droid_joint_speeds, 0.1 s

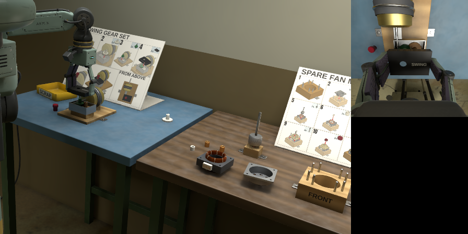R joints -67 106 73 110 -111 -99 -46, 656 66 115, 0 0 -100, -2 -100 0, 81. Torso joints 584. Base. Camera -435 -844 554, 84 41 -34, 47 -88 10

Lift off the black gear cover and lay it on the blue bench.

[-0.36, -0.19, -0.04, 0.65, 0.05, 0.11, -0.24, 0.40, 0.001, 0.000, 0.000, 0.00]
